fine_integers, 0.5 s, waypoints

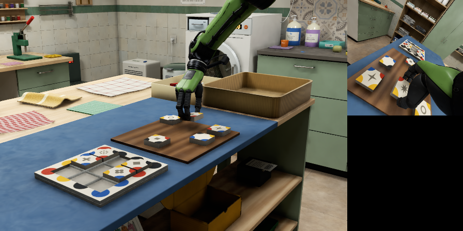R 22 -641 56, 0 6 -100, 99 15 1, 48, tips 15 16 124, 24 79 125, 7 79 125, -10 42 59. Base. Camera 907 148 411, -68 -67 -29, -70 71 0
2247,-64089,5589,-20213,-23519,-786,4805,1486,1575,12432,2423,7872,12519,685,7886,12528,-1034,4163,5858,0,0,0

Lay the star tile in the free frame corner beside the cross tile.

12737,-66502,5572,-22375,-21812,-1132,3331,1733,4680,11618,2268,6237,12226,613,6221,12105,-1035,4251,5588,-5,0,1
